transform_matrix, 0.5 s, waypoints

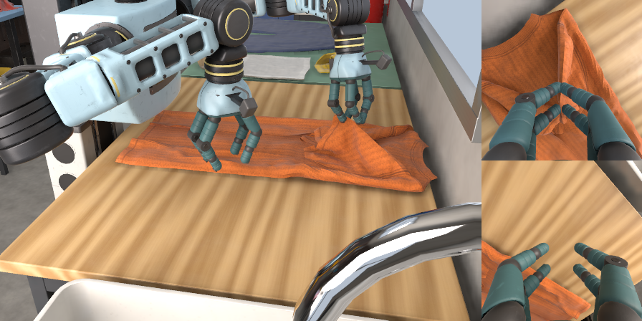R 325 -292 970, 0 0 -100, -76 -65 0, 36, tips 19 -26 131, 19 26 131, -19 26 131, -19 -26 131. L 534 -17 942, 14 -20 -97, -58 -81 9, 0, tips 18 3 131, 19 -6 132, -19 -8 129, -19 8 129. Base. Camera 498 -976 1335, -19 86 -47, 98 21 -1
right matrix: 0.646 -0.764 -0.001 0.325 -0.764 -0.646 0.001 -0.292 -0.002 0.000 -1.000 0.970; gripper: 0.036; thumb: 0.019 -0.026 0.131; index: 0.019 0.026 0.131; middle: -0.019 0.026 0.131; ring: -0.019 -0.026 0.131
left matrix: 0.802 -0.581 0.139 0.534 -0.551 -0.809 -0.202 -0.017 0.230 0.085 -0.970 0.942; gripper: 0.000; thumb: 0.018 0.003 0.131; index: 0.019 -0.006 0.132; middle: -0.019 -0.008 0.129; ring: -0.019 0.008 0.129
base: 0.000 0.000 0.000

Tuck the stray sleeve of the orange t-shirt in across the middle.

right matrix: 0.646 -0.764 -0.002 0.325 -0.764 -0.646 0.001 -0.292 -0.002 0.001 -1.000 0.970
left matrix: 0.682 -0.731 -0.011 0.558 -0.706 -0.655 -0.270 0.019 0.190 0.192 -0.963 0.915; thumb: 0.018 -0.024 0.113; index: 0.019 0.033 0.101; middle: -0.019 0.024 0.106; ring: -0.019 -0.024 0.106
